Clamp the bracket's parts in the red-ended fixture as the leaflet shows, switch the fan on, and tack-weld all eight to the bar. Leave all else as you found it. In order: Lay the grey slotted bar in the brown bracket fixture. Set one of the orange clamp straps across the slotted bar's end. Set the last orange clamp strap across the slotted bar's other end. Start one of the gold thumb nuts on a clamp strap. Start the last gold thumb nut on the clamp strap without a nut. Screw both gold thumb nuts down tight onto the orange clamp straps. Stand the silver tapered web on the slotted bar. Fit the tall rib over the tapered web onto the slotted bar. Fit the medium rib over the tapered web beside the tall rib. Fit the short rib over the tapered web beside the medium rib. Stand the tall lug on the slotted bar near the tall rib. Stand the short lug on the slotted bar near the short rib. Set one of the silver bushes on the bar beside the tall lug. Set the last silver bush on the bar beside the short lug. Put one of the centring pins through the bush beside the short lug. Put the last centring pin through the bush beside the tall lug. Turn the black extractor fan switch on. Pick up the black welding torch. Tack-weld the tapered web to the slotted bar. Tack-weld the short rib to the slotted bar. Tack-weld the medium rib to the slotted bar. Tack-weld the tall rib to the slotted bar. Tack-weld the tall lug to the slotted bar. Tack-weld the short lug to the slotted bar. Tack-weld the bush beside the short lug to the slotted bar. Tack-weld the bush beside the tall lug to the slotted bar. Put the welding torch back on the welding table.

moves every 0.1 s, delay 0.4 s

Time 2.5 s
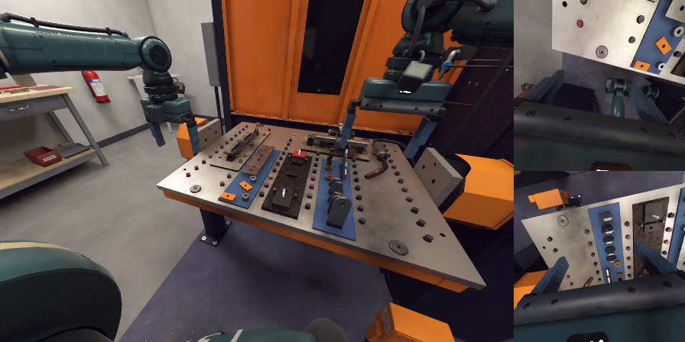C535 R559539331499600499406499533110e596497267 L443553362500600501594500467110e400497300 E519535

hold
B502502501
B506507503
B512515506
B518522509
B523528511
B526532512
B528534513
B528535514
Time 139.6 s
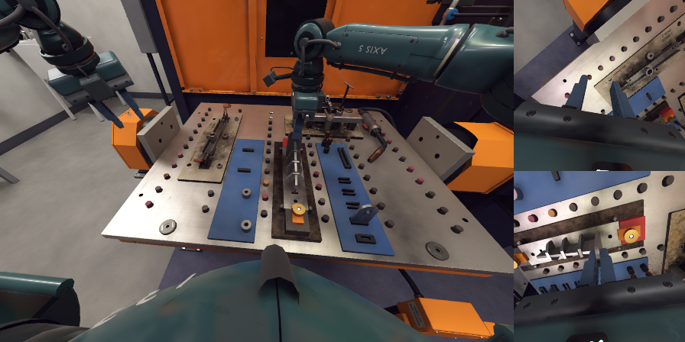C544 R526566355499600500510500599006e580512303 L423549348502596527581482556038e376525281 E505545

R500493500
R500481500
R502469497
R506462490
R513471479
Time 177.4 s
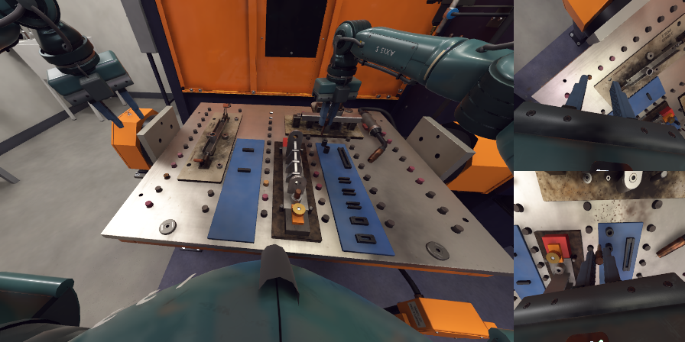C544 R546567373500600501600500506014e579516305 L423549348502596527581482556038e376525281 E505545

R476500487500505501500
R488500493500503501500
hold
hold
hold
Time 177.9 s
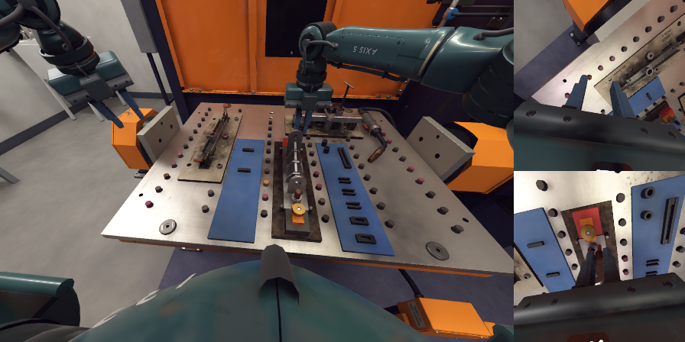C544 R527567362500600500600501491014e576513305 L423549348502596527581482556038e376525281 E505545

R501501500
R501503500
R501505500
R501506500
R500506500
R500506500
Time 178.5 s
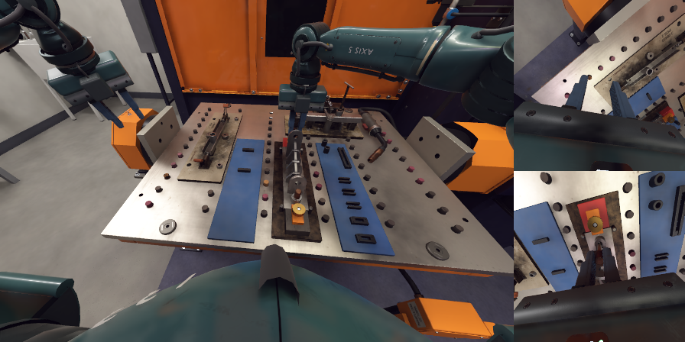C544 R526568362499600500600501490014e576513305 L423549348502596527581482556038e376525281 E505545

R500506500
R500506500
R500505500
R500505500
R500505500
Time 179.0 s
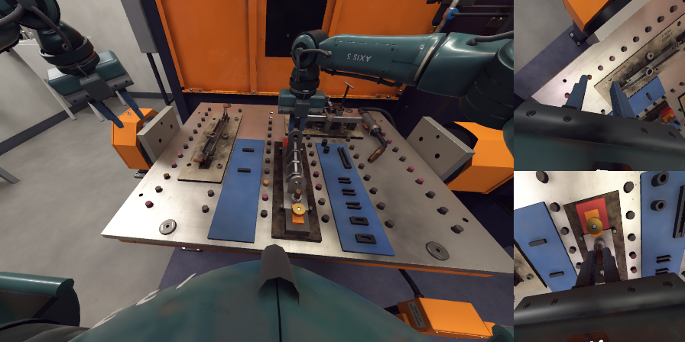C544 R526572362499600500600501490014e576514305 L423549348502596527581482556038e376525281 E505545

R500506500
R500506500
R500506500
R500506500
R500506500
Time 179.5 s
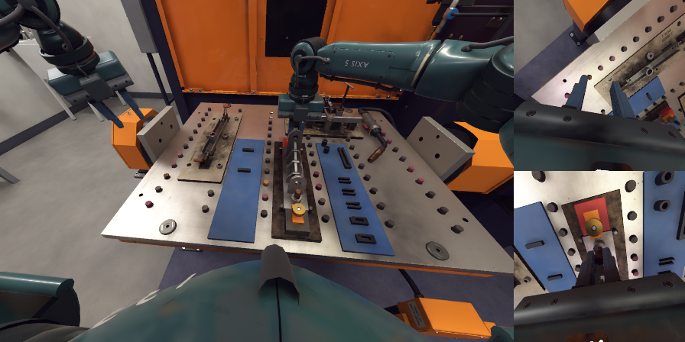C544 R526574362499600500600501490014e576515305 L423549348502596527581482556038e376525281 E505545

R500505500
R500505500
R500506500
R500506500
R500504500
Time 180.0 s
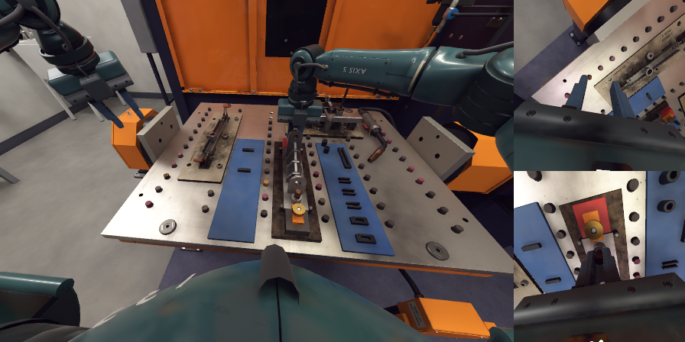C544 R526577362499600500600501490014e577517305 L423549348502596527581482556038e376525281 E505545

hold
R500500500
hold
hold
hold
hold
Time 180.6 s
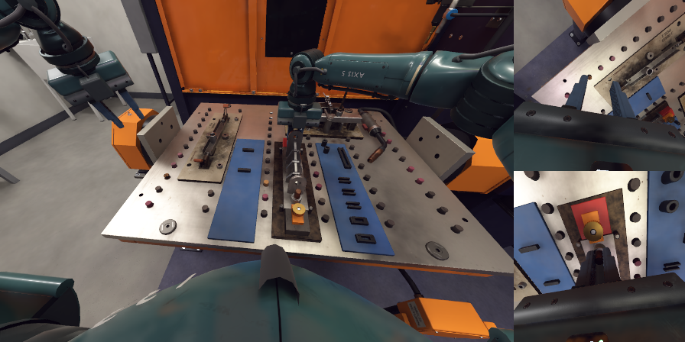C544 R526578362499600500600501490014e577517306 L423549348502596527581482556038e376525281 E505545

hold
R500500500500500500515 L500500500500500500488
hold
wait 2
R500494500
R500482500
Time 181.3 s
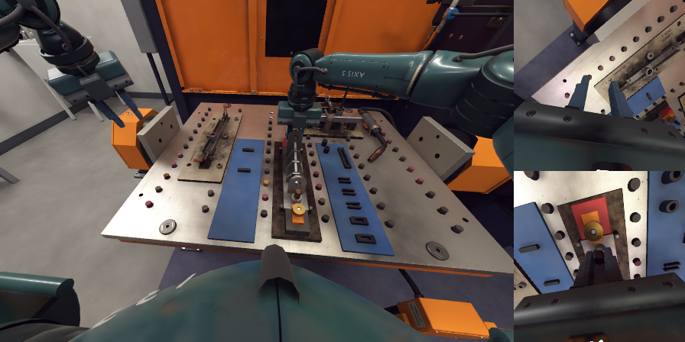C544 R526578362499600500600501490029e577517306 L423549348502596527581482556026e376525281 E505545

R500467500
R500455500
R506453496499499500500
R518460486497498500500
R530472478496497500500
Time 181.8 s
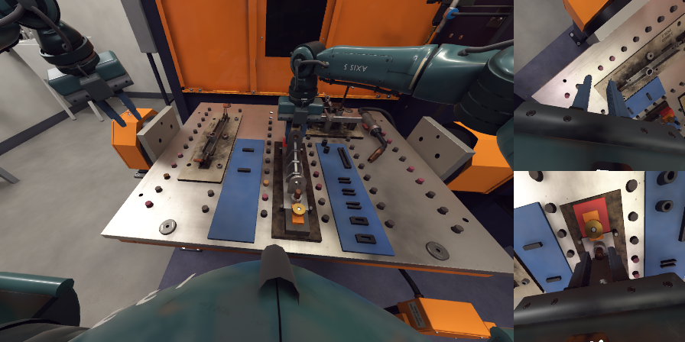C544 R526569362499600500600501490029e576514305 L423549348502596527581482556026e376525281 E505545

R538485471496496500500
R542492468495496500500
R544495467494496501500
R544495468494495501500
R544496467495495500500
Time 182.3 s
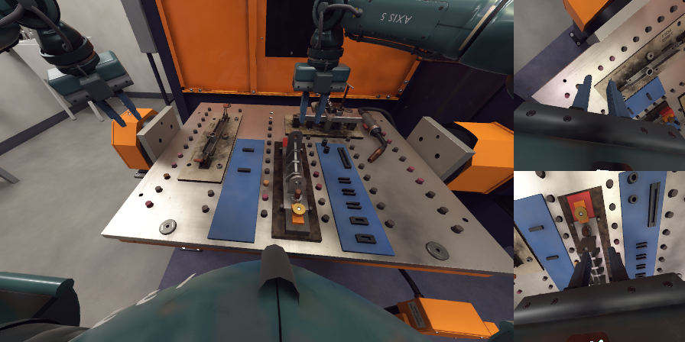C544 R540553352499600496600500496029e586506299 L423549348502596527581482556026e376525281 E505545

R543495467495495500500e533501472
R543495467494495500500e531502471
R539497471495496500500
R530500478496497499500
R518502487497498499500
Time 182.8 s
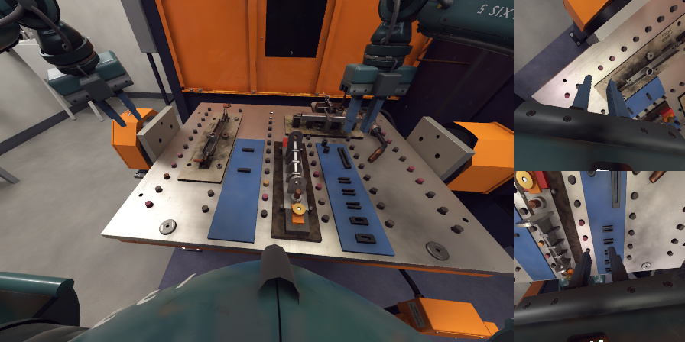C544 R560551337499599488600501503029e607507285 L423549348502596527581482556026e376525281 E505545

hold
R502501499
hold
hold
E505493
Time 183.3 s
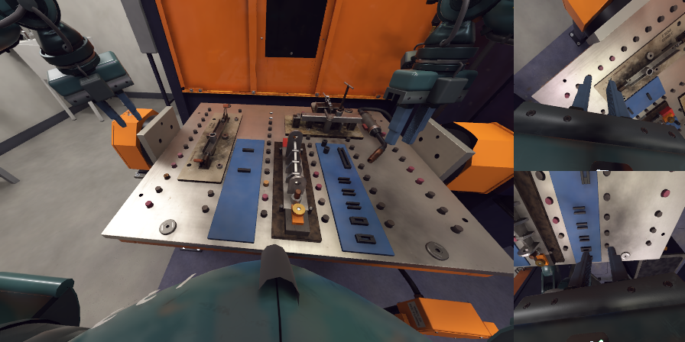C544 R573550327501598482600501508029e616510276 L423549348502596527581482556026e376525281 E505545

E520471
E540441
E557416
E561411
E548429
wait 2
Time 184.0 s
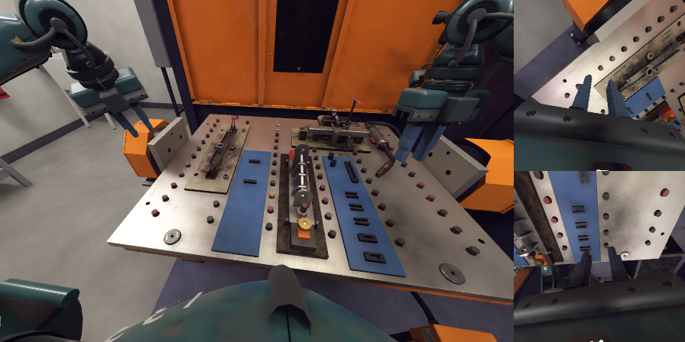C537 R582553318499598482600501499029e619512263 L434551353505596527586482548026e381527290 E510537

hold
hold
hold
hold
hold
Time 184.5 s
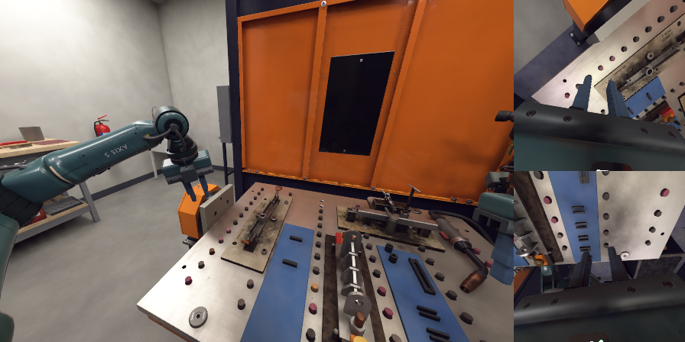C520 R597559297495598483598501479029e623518236 L459557360510596525594482530026e395533310 E522520

hold
B500503499
B500506498
B500510498
B500512497
B501515496
B501518495
B501522494
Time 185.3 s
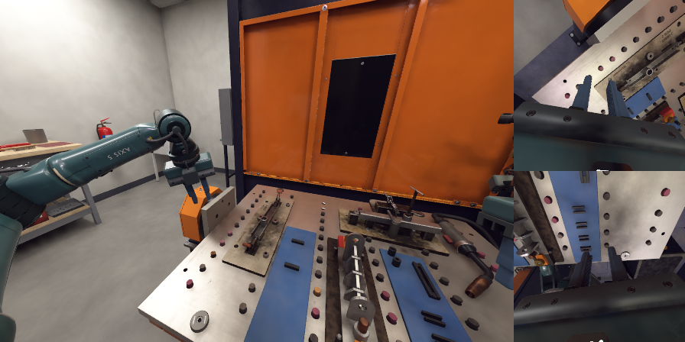C520 R598559297495598483598501479029e623518236 L459557360510596525594482530026e394533310 E522520

B500524493
B500527493
B500529493
B501531492
B501533491
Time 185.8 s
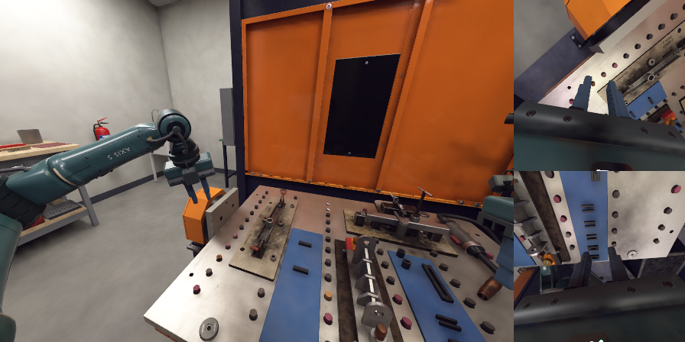C520 R598559297495598483598501479029e623518236 L459557360510596525594482530026e395533310 E522520

B501535490
B501537490
B501538490
B501539490
B501539489
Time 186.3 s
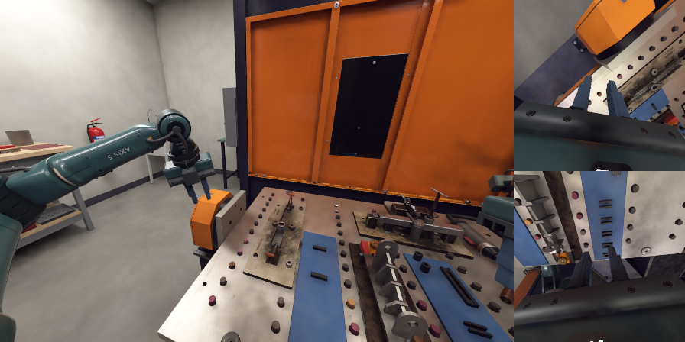C520 R598559297495598483598501479029e623518236 L459557360510596525594482530026e395533310 E522520

B501540489
B502541489
B502541489
B501541489
B501541489
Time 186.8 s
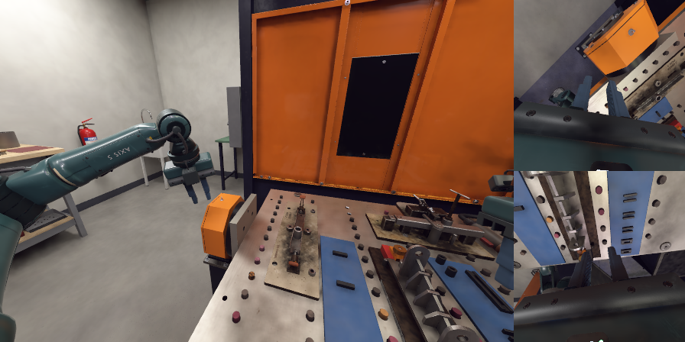C520 R598559297495598483598501479029e621518236 L459557360510596525594482530026e393533311 E522520

B501540490
B501539490
B501538490
B501536490
B501535491
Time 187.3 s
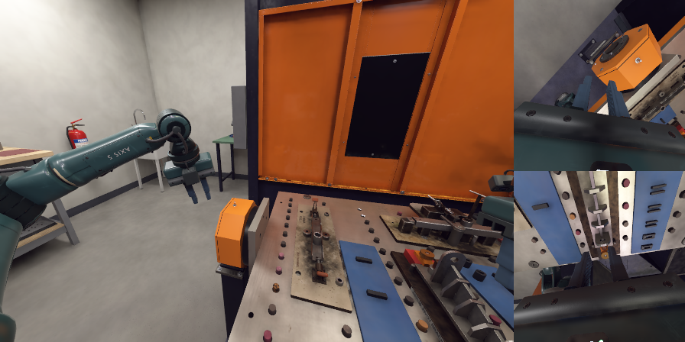C520 R598559297495598483598501479029e623518236 L459557360510596525594482530026e395533310 E522520

B501533491
B501531491
B501529492
B500527493
B500524494
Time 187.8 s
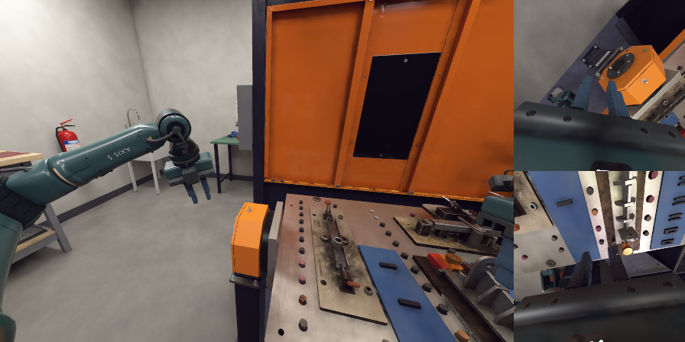C520 R598559297495598483598501479029e623518236 L459557360510596525594482530026e395533310 E522520

B500521494
B501518495
B501515496
B500512497
B500509498
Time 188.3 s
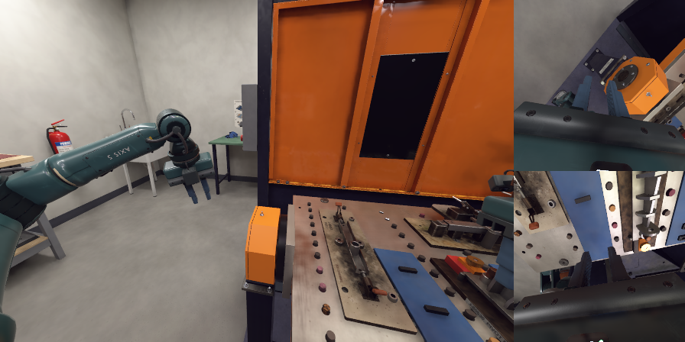C520 R598559297495598483598501479029e622518236 L459557360510596525594482530026e394533311 E522520

B500506498
hold
B500502499
B500503499
B501505497
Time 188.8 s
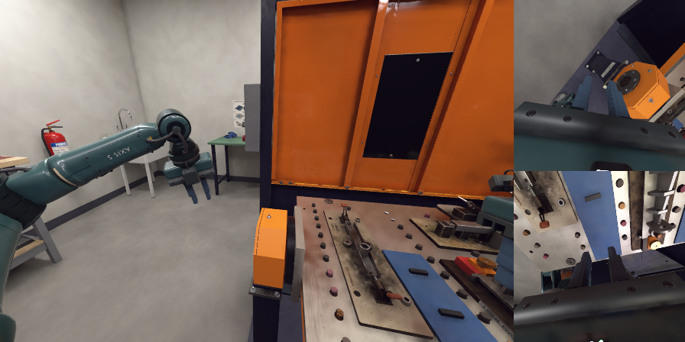C520 R598559297495598483598501479029e623518236 L459557360510596525594482530026e395533310 E522520

B501508496
B501510494
B501513493
B502515492
B502517491
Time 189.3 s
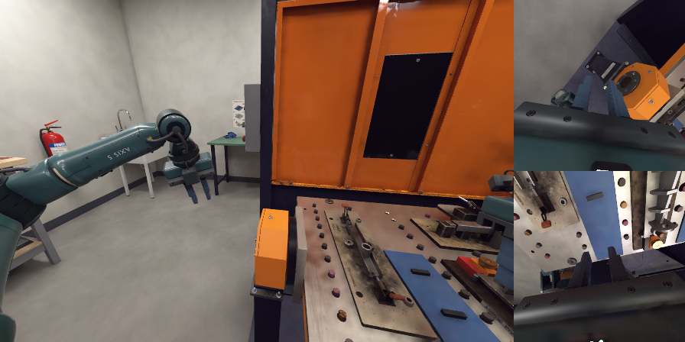C520 R598559297495598483598501479029e623518236 L459557360510596525594482530026e395533310 E522520

B502519489
B502521488
B502523487
B503526486
B503528484
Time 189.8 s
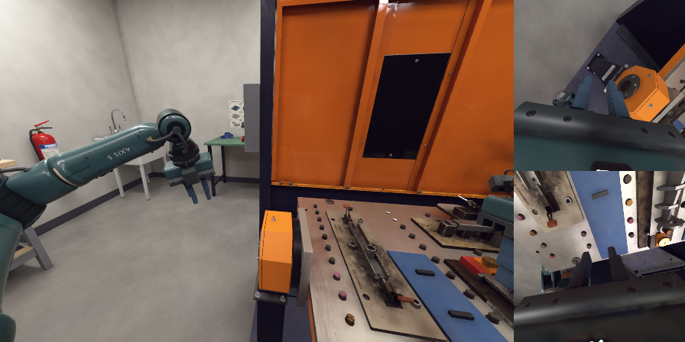C520 R598559297495598483598501479029e622518236 L459557360510596525594482530026e394533311 E522520

B503529483
B504530483
B504532482
B504534481
B504535480
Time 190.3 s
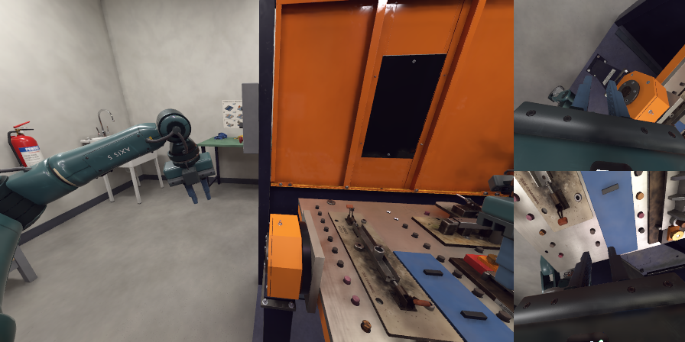C520 R598559297495598483598501479029e623518236 L459557360510596525594482530026e395533310 E522520

B504536479
B504538478
B505539478
B505540478
B505540477
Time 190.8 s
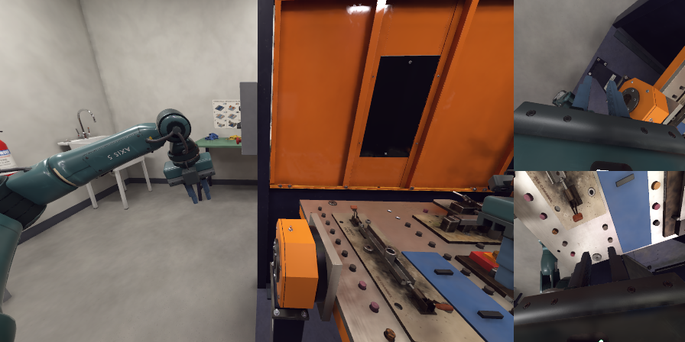C520 R598559297495598483598501479029e623518236 L459557360510596525594482530026e395533310 E522520

B505541477
B505541477
B505542477
B505542476
B505542476
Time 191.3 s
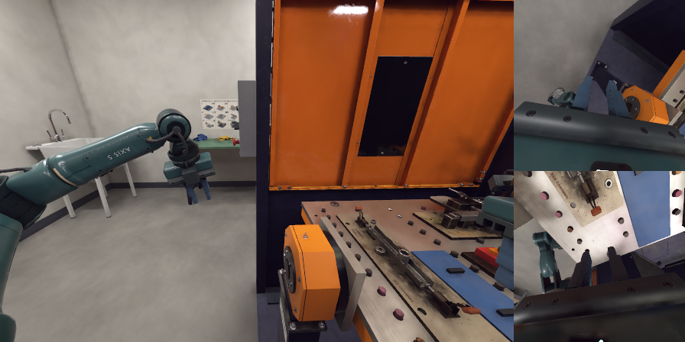C520 R598559297495598483598501479029e623518236 L459557360510596525594482530026e395533310 E522520

B505541476
B505541476
B505541477
B505541477
B504540478
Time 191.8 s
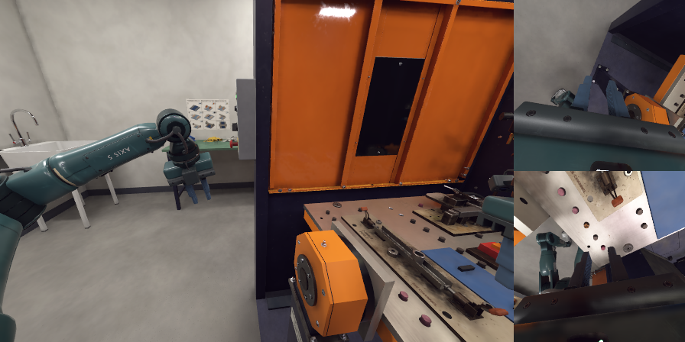C520 R598559297495598483598501479029e623518236 L459557360510596525594482530026e395533310 E522520

B504539478
B504539478
B505538478
B505536479
B504535480
